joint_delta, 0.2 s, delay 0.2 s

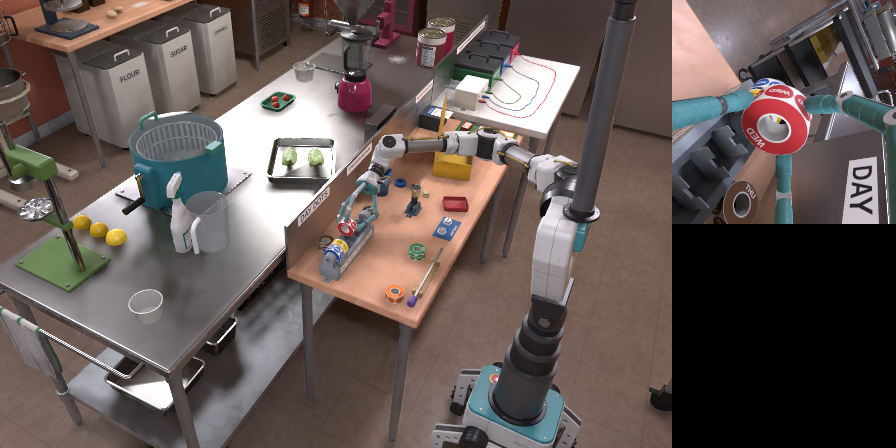R joints 82 40 -78 80 140 -57 -12, 672 13 149, -3 92 -39, 86 22 46, 53, tips 0 -36 199, 22 13 199, -33 19 199. Torso joints 278. Base. Camera -4 1309 1318, 38 -68 -63, -87 -49 1

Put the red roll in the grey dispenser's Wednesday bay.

R441479557465522495453485t500512498i485492496m518490496 T498 B500500500
